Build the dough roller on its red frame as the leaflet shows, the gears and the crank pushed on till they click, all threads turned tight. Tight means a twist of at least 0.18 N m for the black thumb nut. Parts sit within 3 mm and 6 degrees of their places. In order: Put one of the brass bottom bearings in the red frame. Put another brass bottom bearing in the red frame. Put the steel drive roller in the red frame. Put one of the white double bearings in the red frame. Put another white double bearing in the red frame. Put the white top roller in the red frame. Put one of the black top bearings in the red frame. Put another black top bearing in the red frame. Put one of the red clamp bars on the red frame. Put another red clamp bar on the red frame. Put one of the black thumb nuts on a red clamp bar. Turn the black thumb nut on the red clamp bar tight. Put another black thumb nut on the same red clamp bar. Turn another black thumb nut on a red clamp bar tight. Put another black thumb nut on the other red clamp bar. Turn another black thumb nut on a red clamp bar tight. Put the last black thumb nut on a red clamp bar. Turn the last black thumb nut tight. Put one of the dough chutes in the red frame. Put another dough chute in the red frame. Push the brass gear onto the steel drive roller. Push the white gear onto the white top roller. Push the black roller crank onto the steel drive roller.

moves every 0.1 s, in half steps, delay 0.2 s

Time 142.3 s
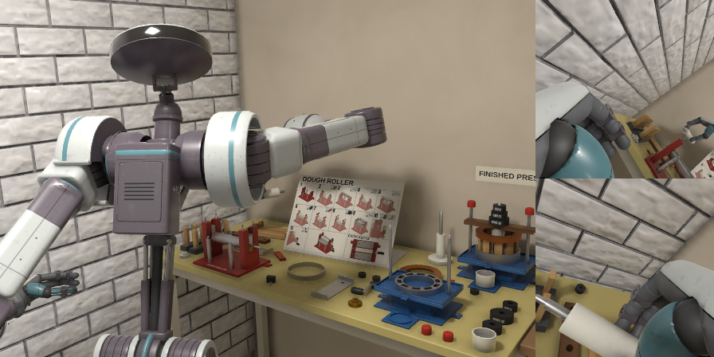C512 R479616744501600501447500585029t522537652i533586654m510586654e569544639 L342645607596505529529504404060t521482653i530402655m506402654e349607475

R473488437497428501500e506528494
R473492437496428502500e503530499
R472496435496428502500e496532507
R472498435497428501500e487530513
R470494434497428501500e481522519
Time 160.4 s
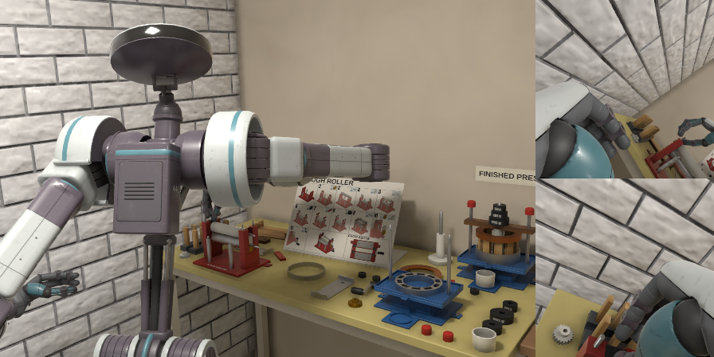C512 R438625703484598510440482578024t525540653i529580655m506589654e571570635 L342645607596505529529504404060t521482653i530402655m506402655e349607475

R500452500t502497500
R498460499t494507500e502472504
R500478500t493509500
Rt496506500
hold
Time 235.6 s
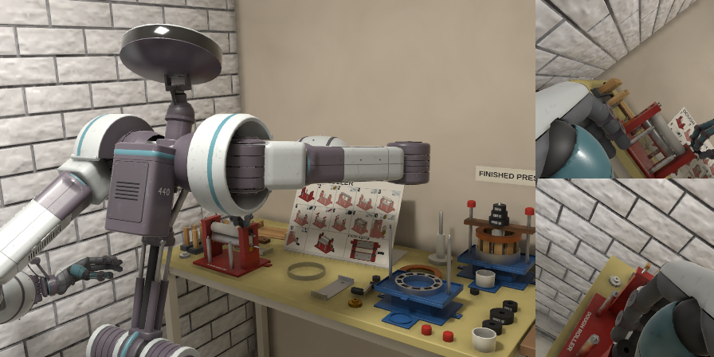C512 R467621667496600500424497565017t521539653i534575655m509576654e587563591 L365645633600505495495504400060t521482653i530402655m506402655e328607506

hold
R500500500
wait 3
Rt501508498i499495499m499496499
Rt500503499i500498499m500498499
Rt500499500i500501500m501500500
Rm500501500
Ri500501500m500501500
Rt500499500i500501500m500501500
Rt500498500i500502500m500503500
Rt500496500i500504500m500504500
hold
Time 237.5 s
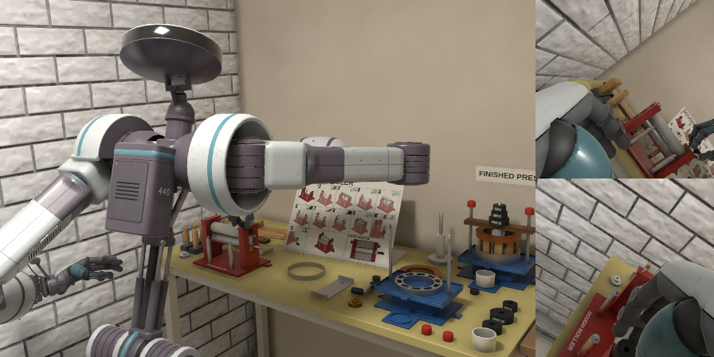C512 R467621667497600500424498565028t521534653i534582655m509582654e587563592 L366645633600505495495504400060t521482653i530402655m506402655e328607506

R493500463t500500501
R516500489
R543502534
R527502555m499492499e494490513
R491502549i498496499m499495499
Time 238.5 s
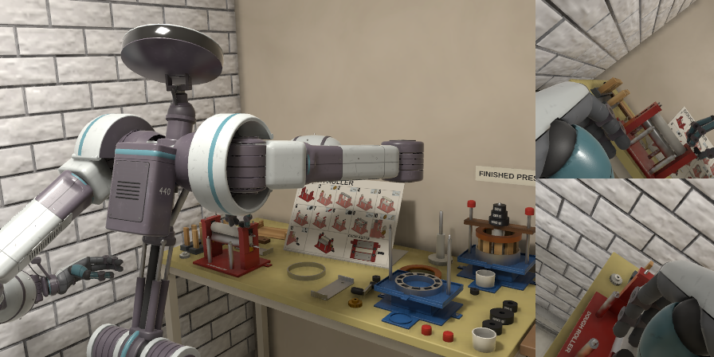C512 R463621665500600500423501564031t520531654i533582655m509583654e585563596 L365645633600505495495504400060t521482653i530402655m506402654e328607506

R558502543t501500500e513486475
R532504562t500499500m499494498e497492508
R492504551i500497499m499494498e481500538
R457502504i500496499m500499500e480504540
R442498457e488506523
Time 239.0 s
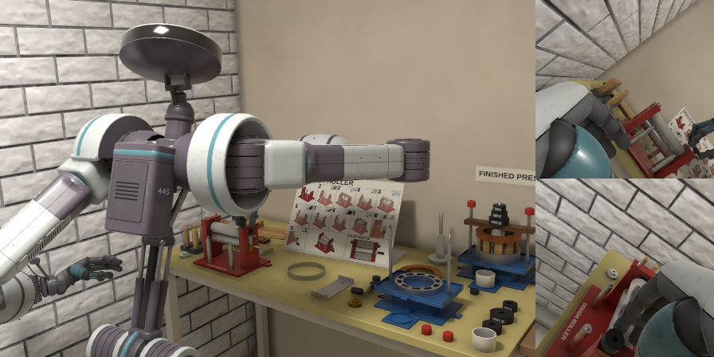C512 R470621672500600500423500564029t522533653i533583655m509583654e586562594 L366645633600505495495504400060t521482653i530402655m506402655e328607506

R471496440e504504490
R513498449t505507499e520500460
R547500496e525494456
R558502543t500501500e516492474
R533504561m499493498e496494510
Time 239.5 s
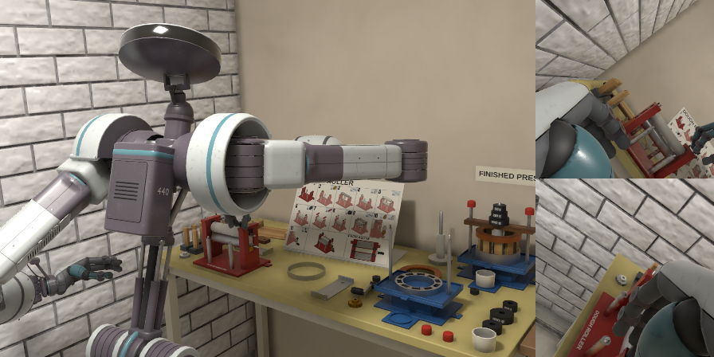C512 R467621663500600501423500564032t522533653i534582655m510589656e588562591 L365645632600505495495504400060t521482653i530402655m506402654e328607506

R490502550i499497499e481498538
R456502506i499495499m500499500e480504540
R442498457i499499500e487506525
R471498440e505506491
R513500449t506507499i500501500e520500460
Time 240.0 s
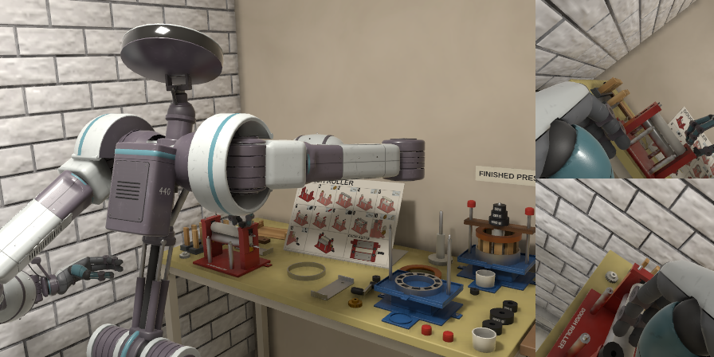C512 R465621669500600499424501564034t516527654i534582654m509582654e585562597 L366645633600505495495504400060t521482653i530402655m506402655e328607506

R547500496
R558500543t501501500
R531504559t500499500m499493498
R490502550m499495498
R456502506i499495499m500499499e479500541
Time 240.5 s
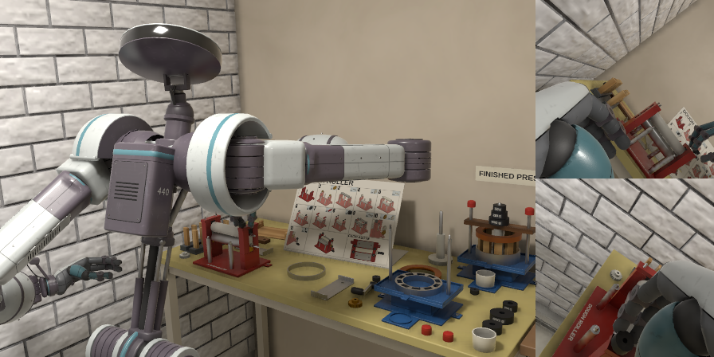C512 R471621670500600500423500564031t522534653i534587655m509583655e587561591 L365645632600505495495504400060t521482653i530402655m506402654e328607506

R442498457i500499500e487502525
R471498440e505502491
R513498449t505507500m500501501e520500460
R547498496e523494455
R558500543t500501500e513492475
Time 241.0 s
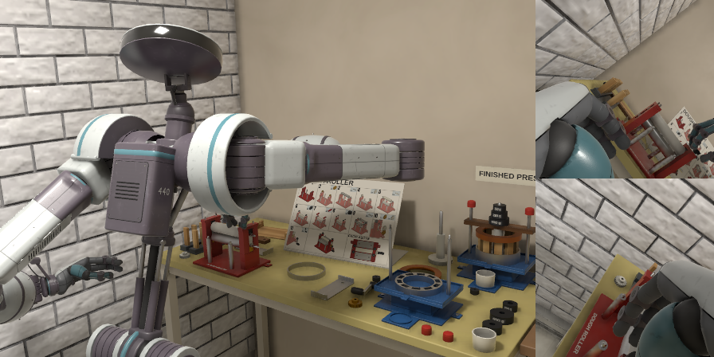C512 R465621663501600500424500564030t521532653i534583654m509583654e587561593 L365645632600505495495504400060t521482653i530402655m506402654e328607506

R531504559m499493498e496496510
R490504550m500495498e481500538
R456502506i499495499e480504540
R443500460i499499500e487506525
R474498458m500501500e501502498
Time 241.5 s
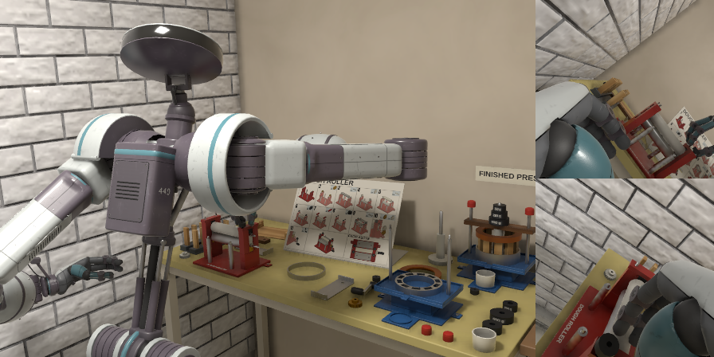C512 R467621672500600499423500564029t520533653i534583655m509582654e585561596 L366645633600505495495504400060t521482653i530402655m506402654e328607506

R516498486t506507499e514498478
R529500506
R517502506t501501500
hold
hold
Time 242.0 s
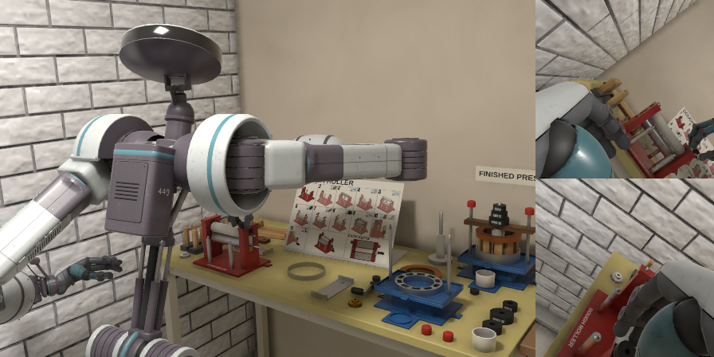C512 R468621667500600500423500564029t522534653i533583655m509583654e587561593 L366645632600505495495504400060t521482653i530402655m506402654e328607506

hold
hold
R495500478
R495500462
R519498495
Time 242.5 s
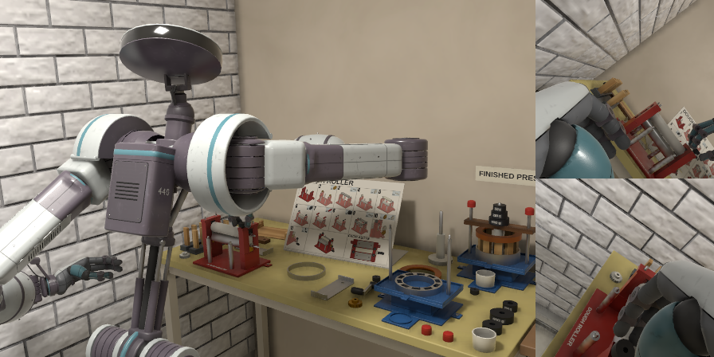C512 R467621666500600500424500564029t522534653i533583655m509583654e587561593 L365645633600505495495504400060t521482653i530402655m506402655e328607506

R540500541500502500500m500495500e506490490
R520502555500502500500t499500500m499492499
R483502543
R453502497i500497499m500500499
R447500453i500499500m500501500
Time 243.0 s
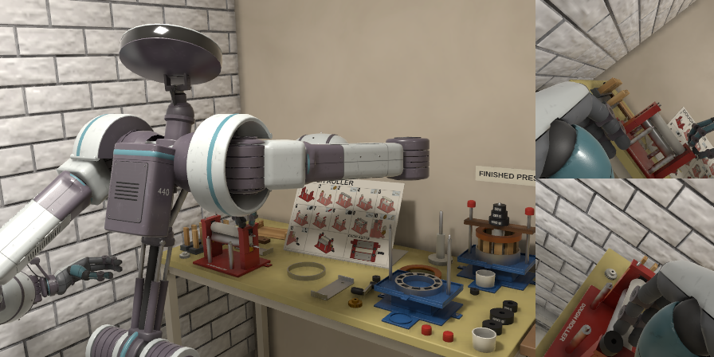C512 R469621672500600500424500565029t521533653i533583655m509581655e586561595 L366645632600505495495504400060t521482653i530402655m506402654e328607506

R479498440t504502500e508500484
R518498455t507507499e521494459
R551498506t502503500e521490459
R555504548t500501500e512494481
R525504562e495496516
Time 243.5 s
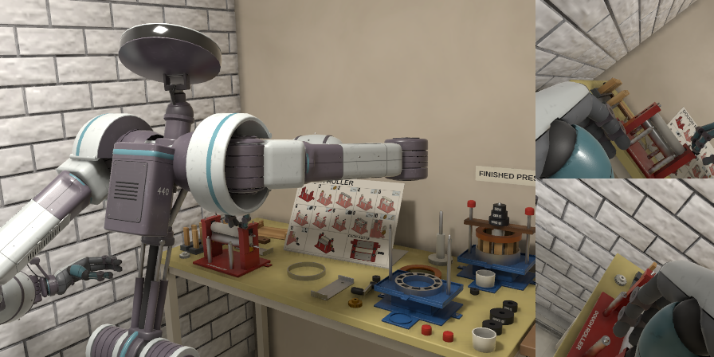C512 R467621663500600501424499565032t522533653i533582655m510589656e588560591 L365645632600505495495504400060t521482653i530402655m506402654e328607506

R484502544m500496499e479500541
R451498496m500499500e481502538
R446498450e488506519
R478500437t505502500e508506484
R518498455t508508500e521500459
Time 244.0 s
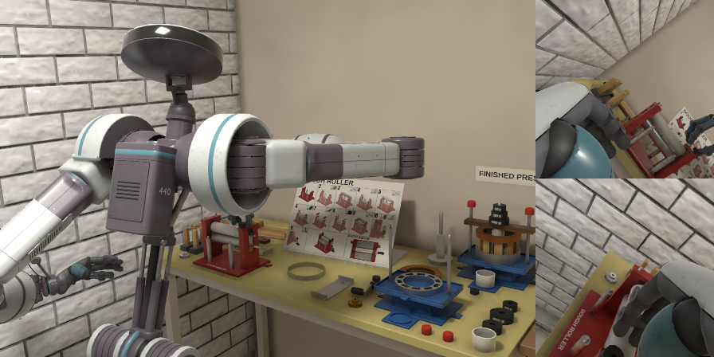C512 R464621668500600500424500565035t515527654i533582655m509582655e585561597 L366645633600505495495504400060t521482653i530402655m506402655e328607506

R549500504t502502500e521494459
R554502550e509492482
R525502562m499493498e492494516
R484502544e479500541
R451502496e481506538
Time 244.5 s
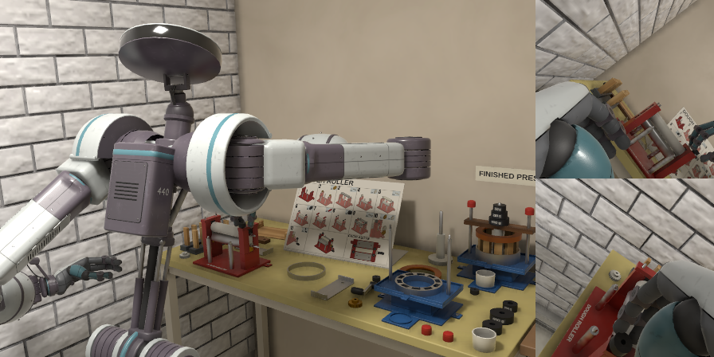C512 R471621670500600500424500565030t522533653i534585655m509583655e587560592 L365645632600505495495504400060t521482653i530402655m506402654e328607506

R447498456e490506520
R481498462e503502495
R518498490t508508499m500501500
R527498505t502503500
R513502506t500501500
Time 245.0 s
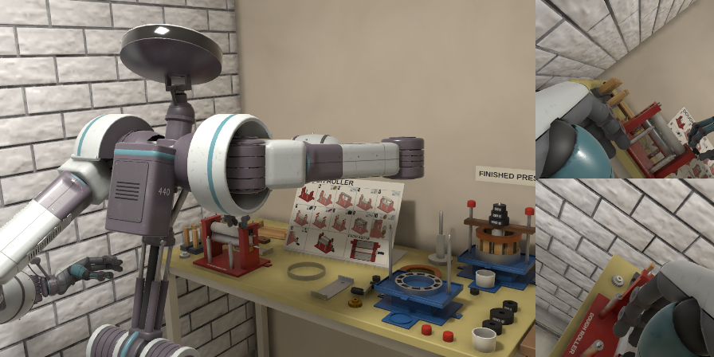C512 R465621667500600501424500565029t522533653i533582655m509582654e586560595 L365645632600505495495504400060t521482653i530402655m506402655e328607506

Rt499500500
hold
hold
hold
R504500498t500503500i500496500m500496500
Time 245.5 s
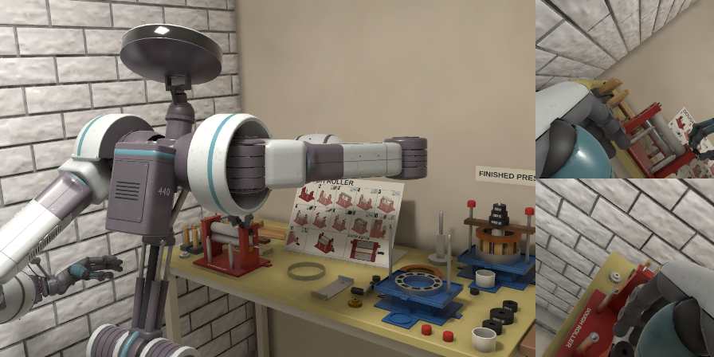C512 R467621667500600500424500565029t521534653i533582655m509583654e586560594 L365645633600505495495504400060t521482653i530402655m506402654e328607506

Rt500505500i500494500m500495500
R503500499i500494500m500495500
Rt500504500i500494500m500495500
Rt500504500i500499500m500499500
Rt500506498i500496498m500497498
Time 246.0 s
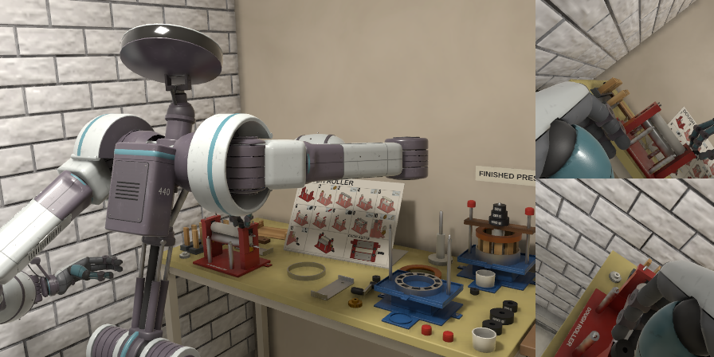C512 R467621667500600500424500565019t522538653i534577655m509578655e587560593 L365645633600505495495504400060t521482653i530402655m506402654e328607506

R501500498500502500500t502520494i499489496m499491496
R500500500500516500500t504532487i497483494m499484493
R500500500500530500500t504534485i497481493m499483492
R500498500500538500500t504534485m499482492
R500498500500540500500t504533486
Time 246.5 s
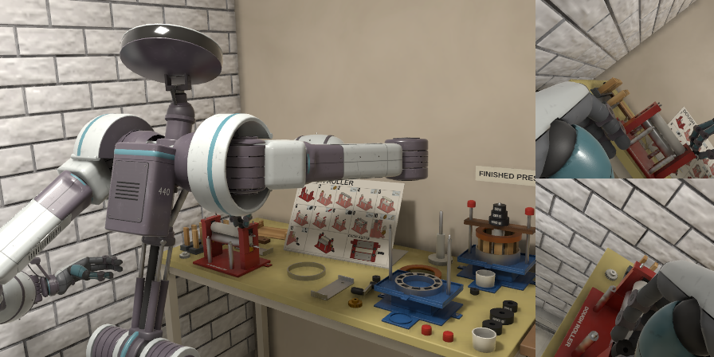C512 R467621667500600500432500573014t521541652i534574654m509577654e587561593 L365645633600505495495504400060t521482653i530402655m506402654e328607506

R500498500500540500500
R502498501501540498500t507533486e492510516
R502498501501538498500
R500498500500538500500
R502498501500540500500t510532486
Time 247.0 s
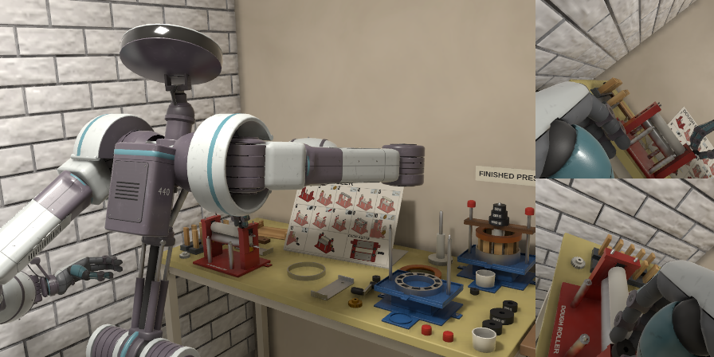C512 R467621667500600500463500593012t517542652i535572654m509577654e584566597 L365645632600505495495504400060t521482653i530402655m506402654e328607506

R502498501501540498500e479508534
R502498501501540498500t512532487m498481491
R502498501501540498500
R502498501498540499500
R502498501498538499500e470506540
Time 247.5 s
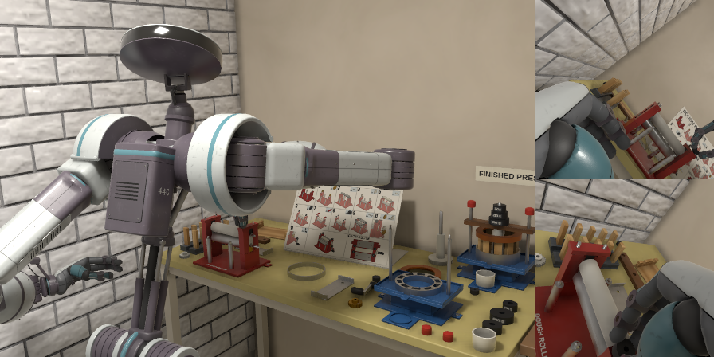C512 R467621667499600501499499600011t517543652i535572654m508576654e579570604 L365645633600505495495504400060t521482653i530402655m506402655e328607506

R503498502499528497500t513532487i495484494
R503496502501520498500
R504498500501516498500
R503500499500494500500t514533486m500482492
hold
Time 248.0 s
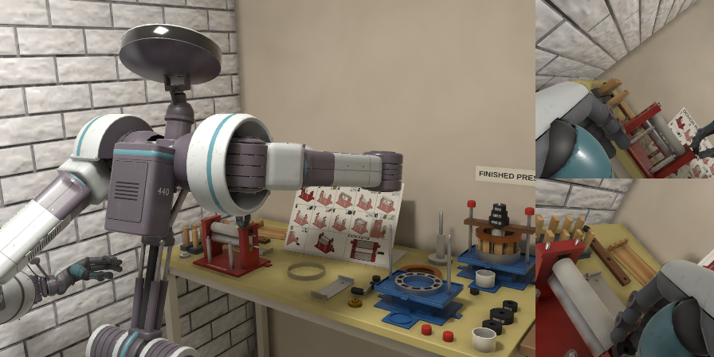C512 R467621667499600501523499597011t517543652i534572654m507576654e573573611 L365645633600505495495504400060t521482653i530402655m506402654e328607506

hold
hold
Rt514533486i496483493
R500500500500500500500
hold
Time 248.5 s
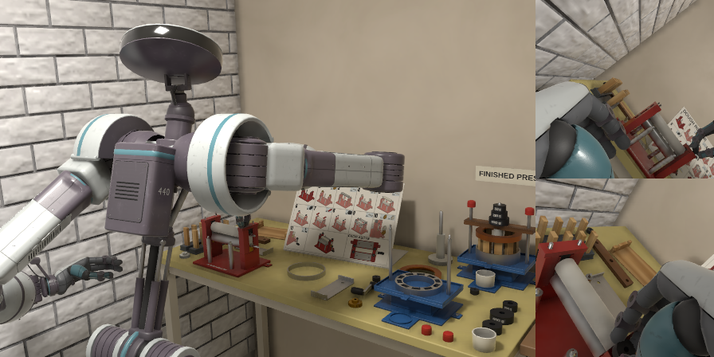C512 R467621667499600501518499598012t518542652i534573654m508576654e575572610 L365645633600505495495504400060t521482653i530402655m506402655e328607506

hold
hold
R500500500500500500500
hold
hold
hold
